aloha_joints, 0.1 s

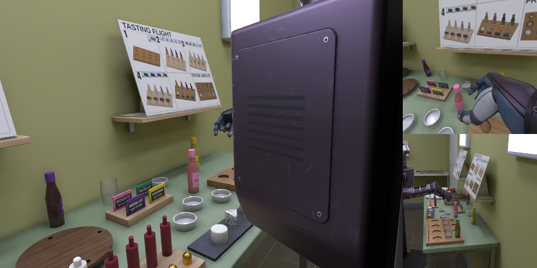R joints 68 58 -56 83 114 -64 8, 541 -200 1036, -24 62 -74, 93 36 0, 23, tips 13 14 104, 13 64 105, 5 36 62, -9 34 55, -18 32 50. Torso joints 655. Base. Camera -115 249 1178, 86 -49 -18, -50 -87 -4
[1.180, 1.019, -0.983, 1.443, 1.995, -1.109, 0.140, 0.29, 0.013, 0.014, 0.104, 0.013, 0.064, 0.105, 0.005, 0.036, 0.062, -0.009, 0.034, 0.055, -0.018, 0.032, 0.050, 0.655, 0.000, 0.000, 0.000]

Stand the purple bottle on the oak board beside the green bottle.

[1.179, 1.018, -0.982, 1.438, 1.998, -1.111, 0.135, 0.29, 0.013, 0.014, 0.104, 0.013, 0.064, 0.105, 0.005, 0.037, 0.062, -0.009, 0.034, 0.055, -0.017, 0.032, 0.050, 0.655, -0.005, 0.024, -0.013]
